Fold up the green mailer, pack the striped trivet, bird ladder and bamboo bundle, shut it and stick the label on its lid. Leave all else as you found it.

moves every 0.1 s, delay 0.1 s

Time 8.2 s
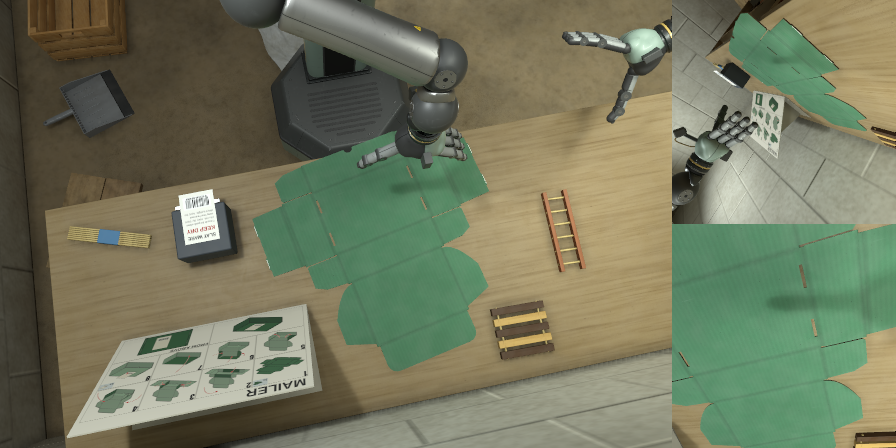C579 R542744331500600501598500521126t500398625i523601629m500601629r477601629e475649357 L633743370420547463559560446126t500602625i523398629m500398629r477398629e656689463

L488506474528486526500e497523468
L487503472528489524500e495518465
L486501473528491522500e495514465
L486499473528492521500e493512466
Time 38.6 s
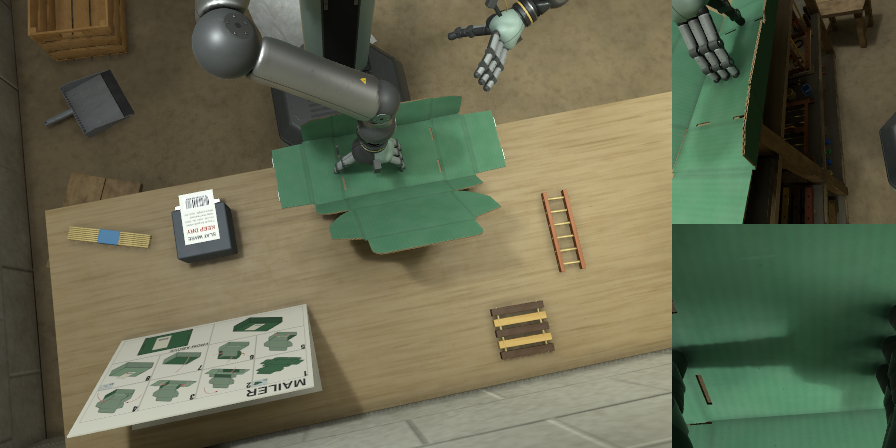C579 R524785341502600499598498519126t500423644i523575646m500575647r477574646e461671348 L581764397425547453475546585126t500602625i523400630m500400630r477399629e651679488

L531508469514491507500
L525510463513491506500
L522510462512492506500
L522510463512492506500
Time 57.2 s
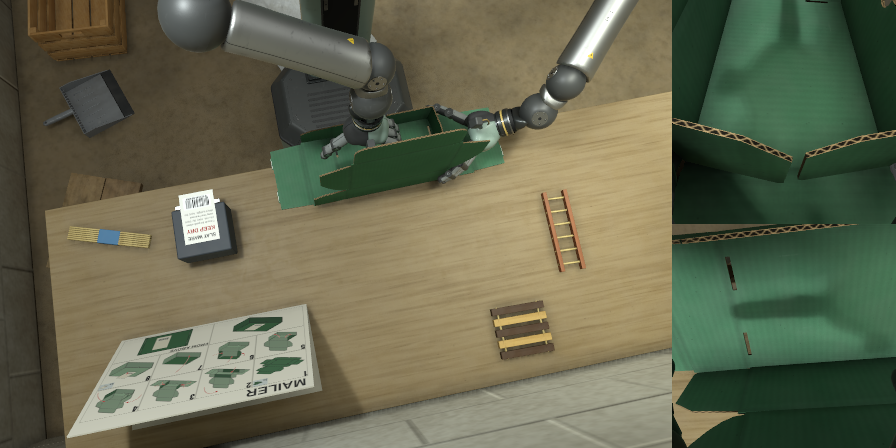C579 R513761343500600492598501519126t500415639i523583641m500583641r477583641e448653353 L563780350415550483480501598126t500593633i523414638m500420642r477421644e647699423

R441495497483507497500e448493511
R440498496482507497500e450497513
R444500496486510495500e445508515
R450503495493515492500e436525518 Li500504502m500509504r500520507
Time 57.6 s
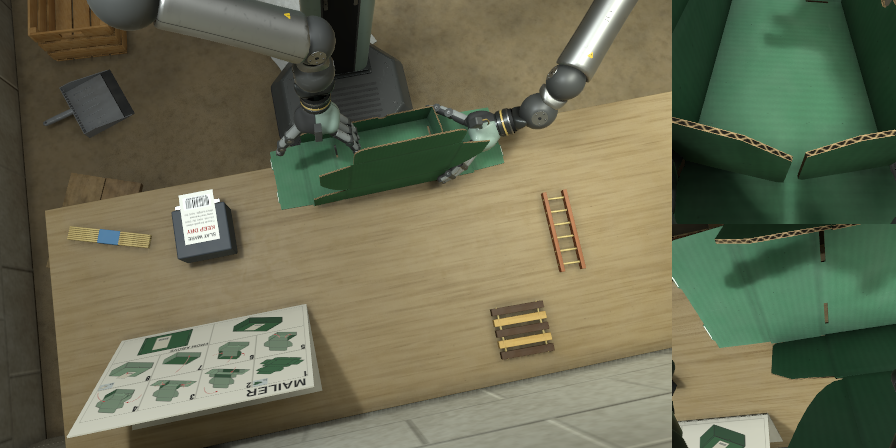C579 R489760340504595468600498506126t500415639i523583641m500583641r477583641e424652358 L563780350415550482480501598126t500593633i523414639m500419642r477421644e647698423

R462506495504518490500e441528521
R477507495513519487500e455522521
R488507494517519486500
R492508495518519485500
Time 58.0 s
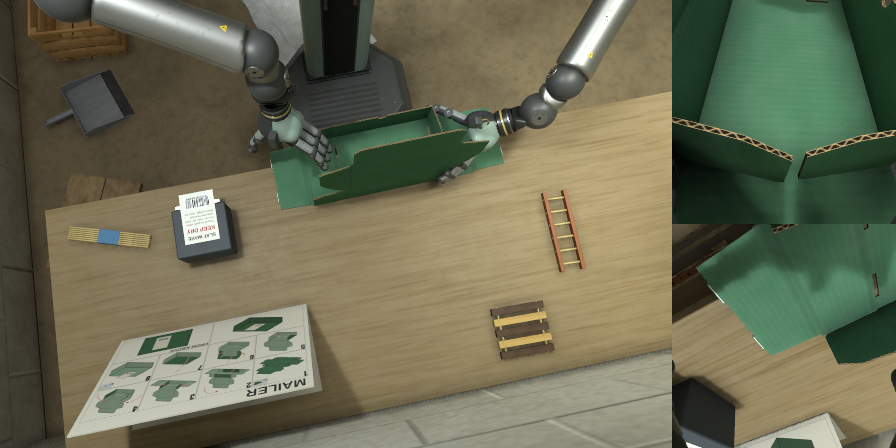C579 R478762337513597480596482477126t500415639i523583641m500583641r477583641e402662367 L562780349415550482480501598126t500593633i523415639m500419643r477422644e647698423

R493508496519519485500 Lm500507503r500521507
R493508496519518485500
R493508495519518484500
R492509496519519485500
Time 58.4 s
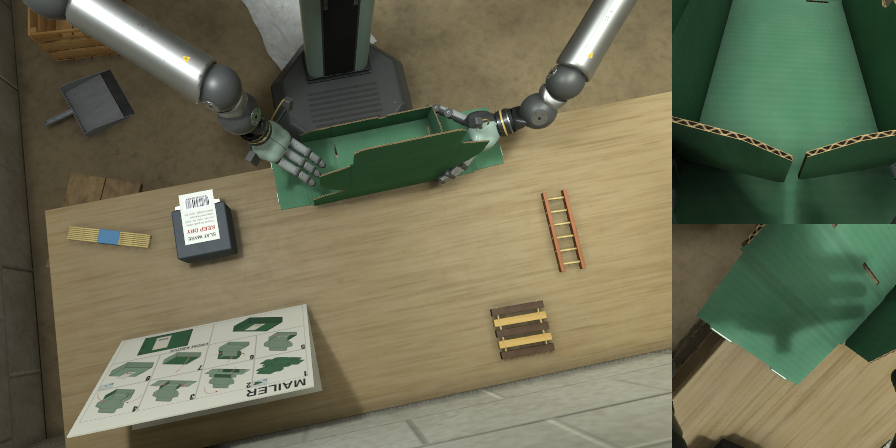C579 R475766336533594502579474445126t500415639i523583641m500583641r477583641e393670373 L562780349415550482480501598126t500593633i523415639m500419643r477422644e647698423

R492509496519519485500 Li500504502
R492508496519519485500
R492508496518518485500
R492509497518518485500
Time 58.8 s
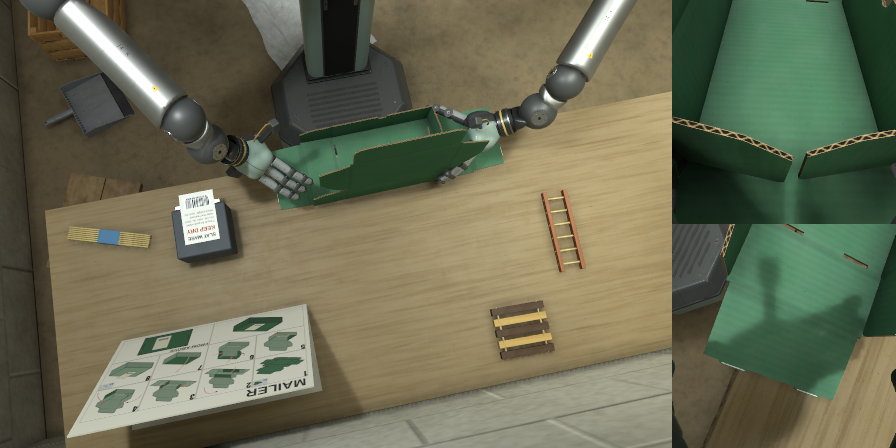C579 R472769334555582515555479419126t500415639i523583641m500583641r477583641e388678377 L562780349415550482480501598126t500593633i523416639m500420643r477422644e647698423

R492509497518519484500
R492509497518519485500
R494508498516516487500 Lt500483509i500504502m500505502r500522507
R495506499512513489500
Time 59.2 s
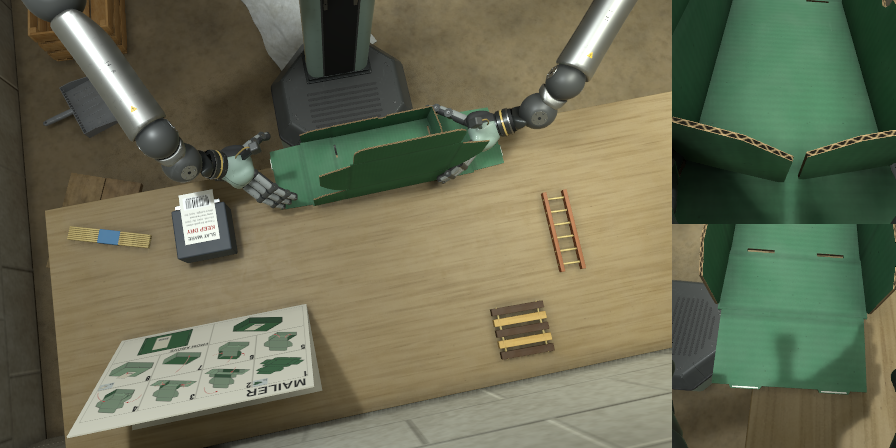C579 R470773332575564518528495404126t500415639i523583641m500583641r477583641e385686381 L562780349415550482480501598126t500593633i523416639m500419643r477422644e647698423

R497503499507508493500
R499501500
hold
hold
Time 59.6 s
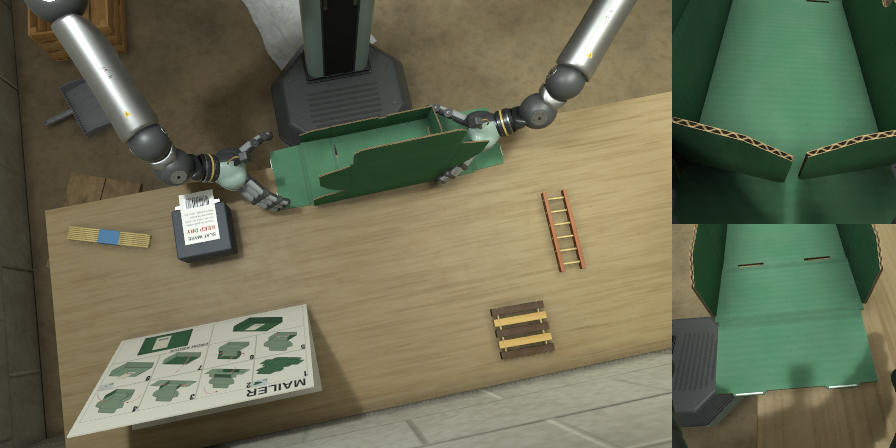C579 R469774332580558517521500402126t500415639i523583641m500583641r477583641e384688382 L562780349415550482480501598126t500593633i523416639m500420642r477422644e647698423

hold
hold
Li500505503m500504502r500523507
R502500501
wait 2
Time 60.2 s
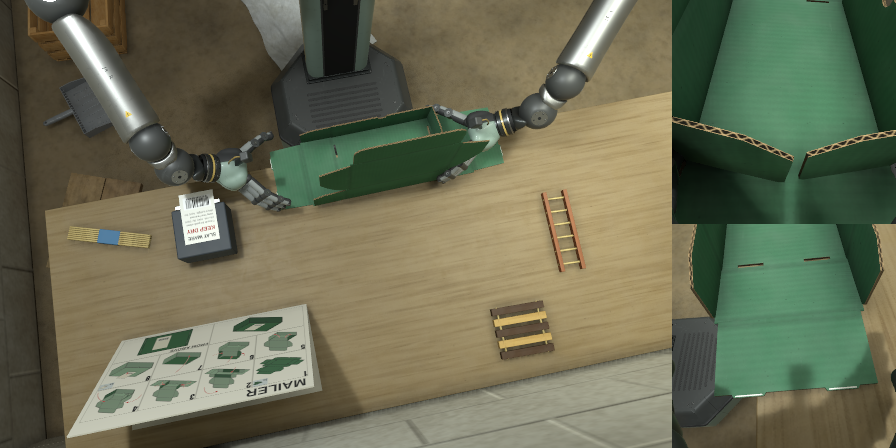C579 R470774332580558517521499402126t500415639i523583641m500583641r477583641e384688382 L562780349415550482480501598126t500593633i523416640m500419642r477422644e647698423

hold
R508503501501500498500e505501492
R518507501501500497500
R528510502501500496500
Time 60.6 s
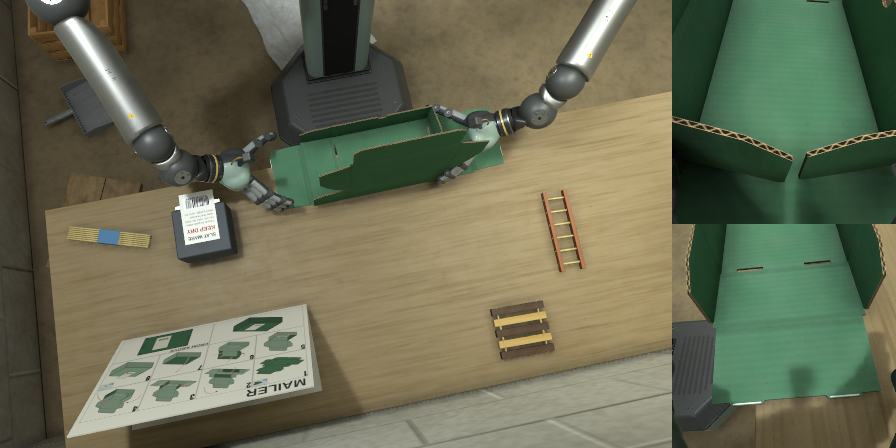C579 R475776332581555517521500402126t500415639i523583641m500583641r477583641e386689380 L562780349415550482480501598126t500594633i523416640m500419642r477422644e647699423

R534512504501500494500
R535510505
R531506506500500498500
R525503506 Lt500484509i500506503m500503501r500524507
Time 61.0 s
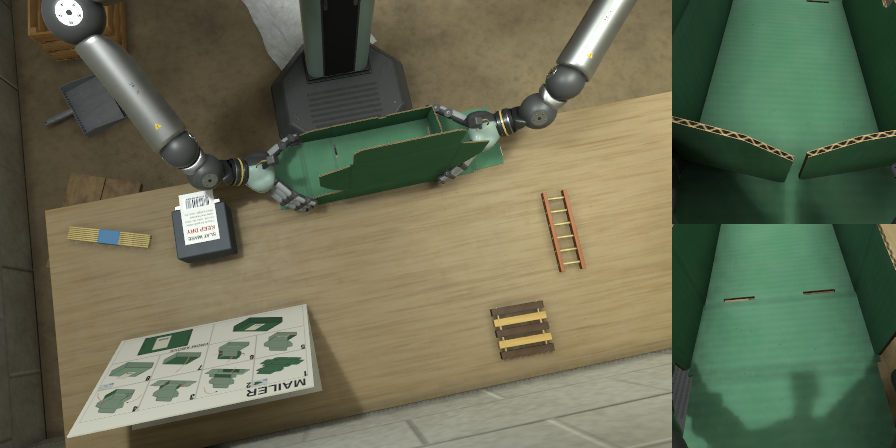C579 R487779334584551519522500402126t500412637i523583641m500583641r477583641e391695375 L563780349415550483480501598126t500595632i523416640m500420643r477423645e647698424

R522501505t500504503
R513501503t500504503
Rt500502501m500499501r500501500
Rt500503502i500498501m500497502r500499501
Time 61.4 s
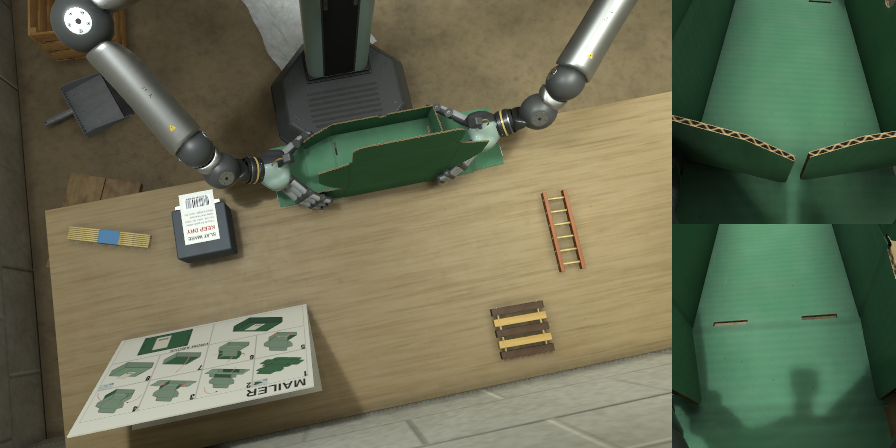C579 R493780335584551519522500402126t500415639i523583641m500583641r477583641e392696374 L562780349415550483480501598126t500595632i523417640m500421643r477423645e647698423

Rt500504502m500496502r500498501
R500500501i500497502m500496502
Rt500504502i500497502m500496502r500497502
R500499500
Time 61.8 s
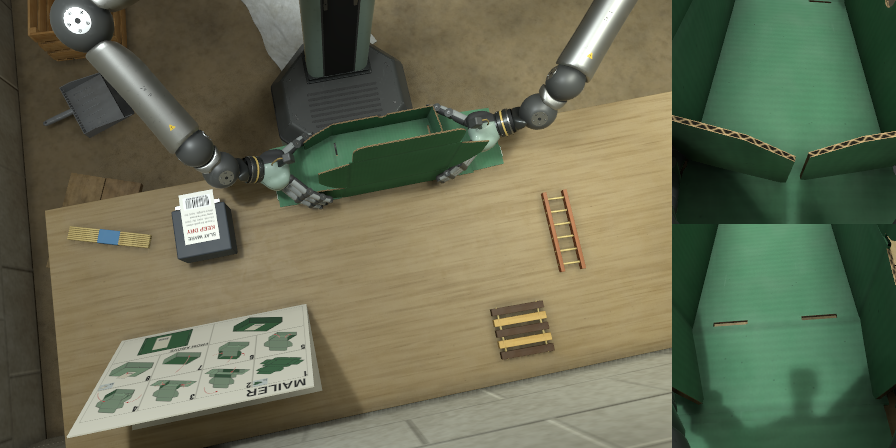C579 R493780335584551518521500402126t500418641i523580643m500579644r477581643e392696374 L562780349415550483480501598126t500595632i523417640m500421643r477423645e647698423

R499498500i500498501r500498501
R499498500t500503502i500498501m500498501r500498501 Lt500482510i500504502m500501500
R499498500r500498501
R499498500t500503502i500498501m500498501r500498501
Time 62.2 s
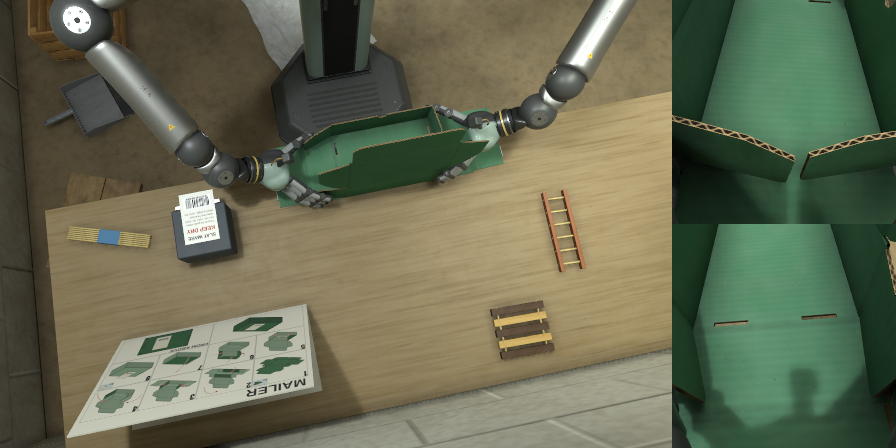C579 R492780335584551518521500402126t500419642i523578644m500578644r477579644e392696374 L562780349415550482480501598126t500595632i523417640m500420642r477423645e647699423

R498498500t500504501i500498501m500497501r500498501
R498498500t500505502i500498501r500498501
R499498501i500498501m500497501r500498501
R499498501t500504502i500497501m500497501r500497501
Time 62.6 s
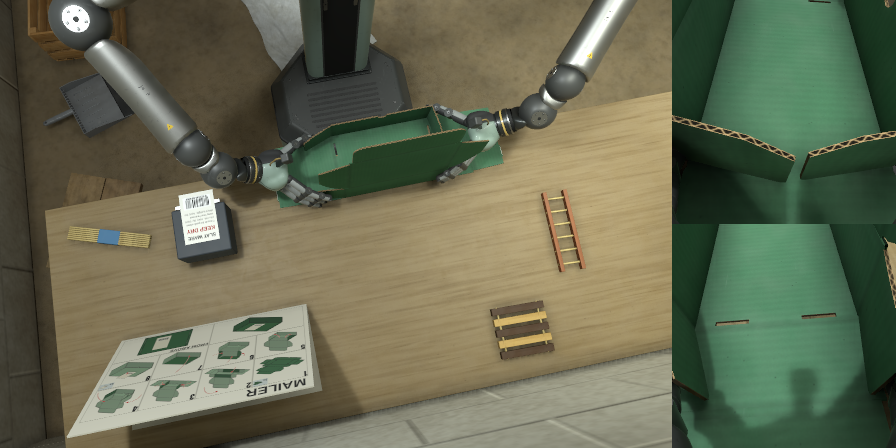C579 R492779334584551518521500402126t500422643i523577645m500575645r477577645e392696375 L562780349415550482480501598126t500595632i523417640m500420642r477423645e647699423

R499497500t500505503i500496502m500496502r500497502
R498497500t500507504i500495503m500495503r500495503e501496498
Rt500509504i500494503m500494502r500494503
R499498501t500509503i500494502r500494502
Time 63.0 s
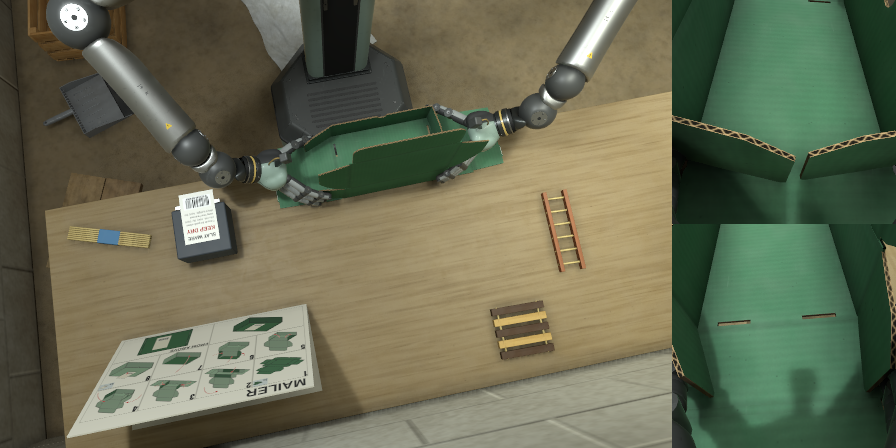C579 R491778334584551518521500402125t500428646i523572647m500570648r477571648e391694374 L562780349415550482480501598126t500594632i523417640m500420642r477423645e647699423

Rt500508503m500495502 Lm500500501r500524507
Rt500508502i500494501m500495501r500496501
Rt500507502i500494501m500494501r500496501
Rt500507502i500494502
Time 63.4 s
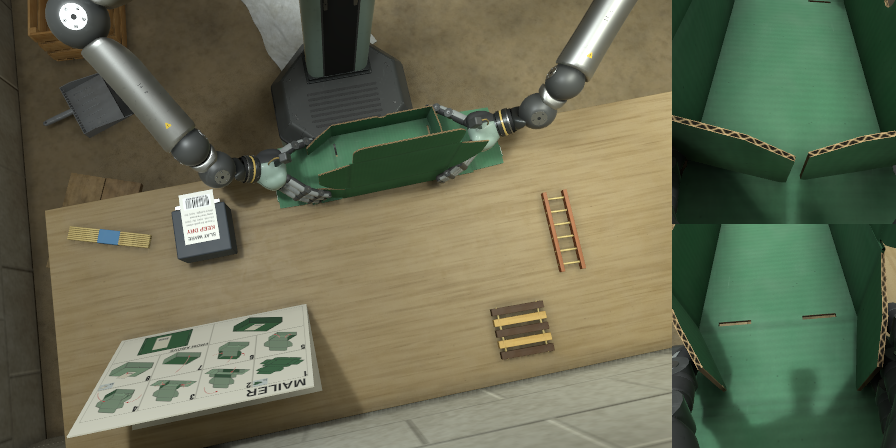C579 R491778334584551518521500402114t500433648i523568648m500565649r477567649e391694375 L562780349415550482480501598126t500594632i523417640m500419643r477423645e647699423

Rt500507502i500494502m500495501r500496501
Rt500507501i500494501 Lt500481510m500501500
Rt500507501i500494501m500496501r500497500
Ri500494501m500497500r500497500
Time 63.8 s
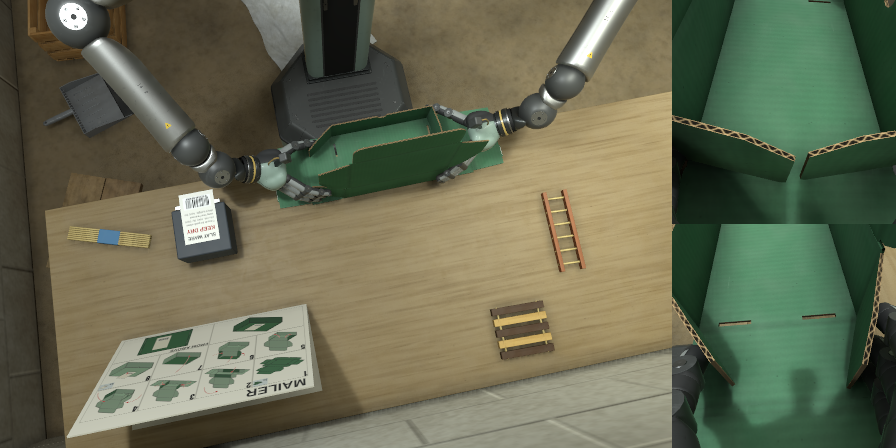C579 R491778334584551518521500402106t500438649i523564649m500562649r477563650e391694375 L562780349415550482480501598126t500594632i523417640m500419642r477423645e647699423

Rt500505500i500493501m500497500r500497500
Rt500505500i500492501m500496500r500497500
Rt500505499i500492500m500496499r500497499
Rt500506499i500492500m500496499r500497499
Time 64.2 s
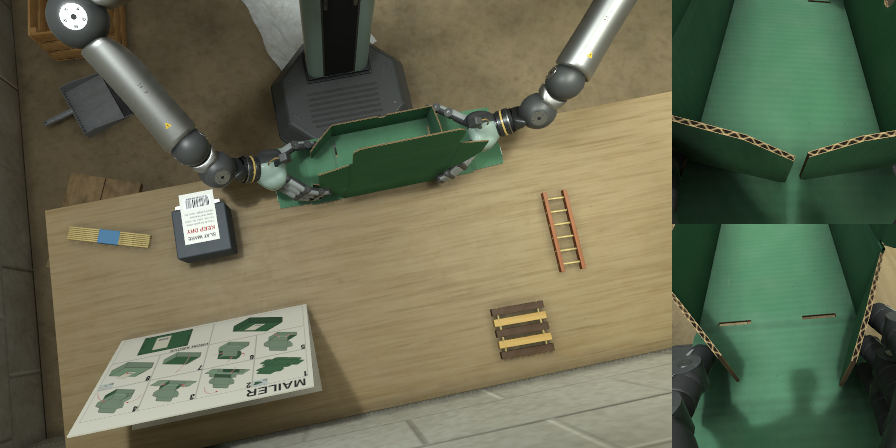C579 R491778334584551518521500402097t500442649i523560649m500557649r477559649e391694375 L562780349415550482480501598126t500594632i523417640m500419642r477423645e647699423

Rt500504499
Rt500501498i500496500m500500499r500500499
Rt500497498i500498499m500502499r500501499
Rt500498498i500497499m500501499
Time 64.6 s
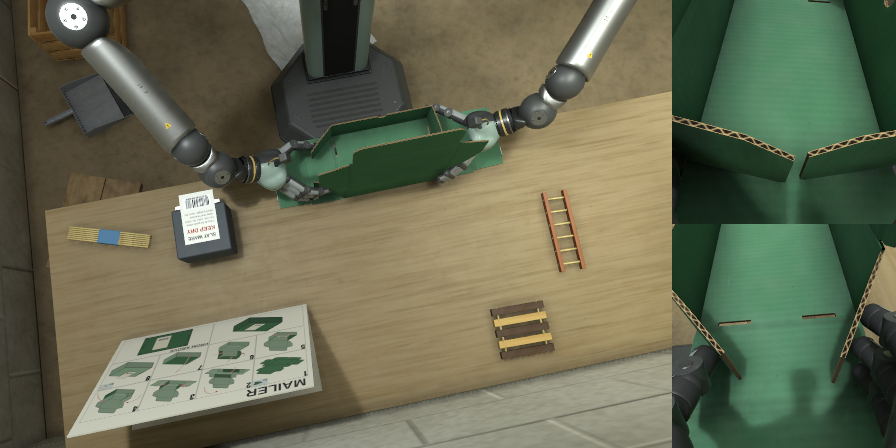C579 R491778334584551518521500402095t500443647i523558648m500555648r477557648e391694375 L562780349415550482480501598126t500594632i523417640m500419642r477423645e647699423

Rt500500499i500496499m500499499r500499499
Rt500502499i500495500r500498499
Rt500503499m500498499r500498499
Rt500504500i500495501m500498500r500498500
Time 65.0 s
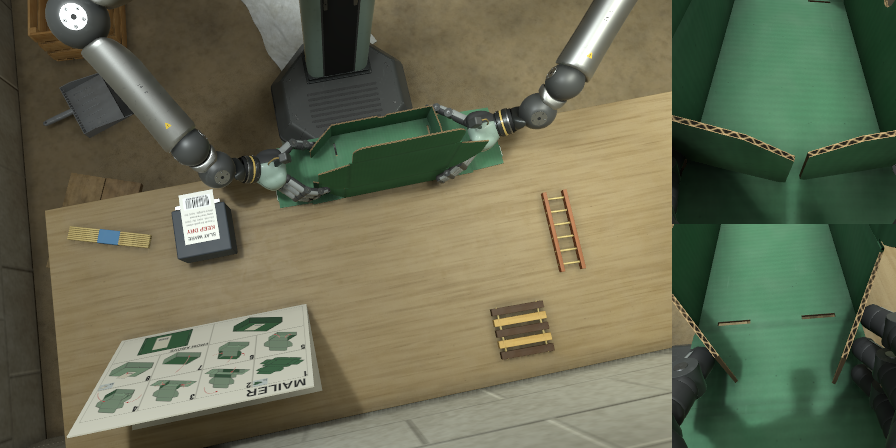C579 R491778334584551518521500402094t500442645i523558647m500554647r477556647e391694375 L562780349415550482480501598126t500594632i523417640m500419642r477423645e647699423

Ri500494500m500498500r500498500
Rt500504500m500498500r500498500
Ri500494500m500498500r500498500
Rt500504500m500498500r500498500
